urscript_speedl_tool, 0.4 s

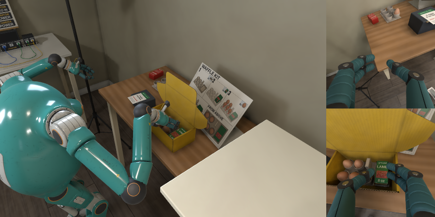R 41 758 849, 54 67 51, 68 1 -73, 26, tips 0 -22 146, 12 21 147, -12 21 147. L -465 777 1321, 71 62 32, 24 21 -95, 26, tips 0 22 145, 12 -21 147, -12 -21 146. Base. Camera 916, 0 62 78, 100 0 0

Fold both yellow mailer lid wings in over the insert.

speedl(in_tool([0.000, 0.000, 0.000, 0.00, 0.00, 0.00]), a=5) # right
rq_move(202) # right
set_thumb([0.000, 0.000, 0.000]) # right
set_index([0.000, 0.000, 0.000]) # right
set_middle([0.000, 0.000, 0.000]) # right
speedl(in_tool([0.000, 0.000, 0.000, 0.00, 0.00, 0.00]), a=5) # left
rq_move(203) # left
set_thumb([0.000, 0.000, 0.000]) # left
set_index([0.000, 0.000, 0.000]) # left
set_middle([0.000, 0.000, 0.000]) # left
set_base([-0.030, -0.103, -0.118])
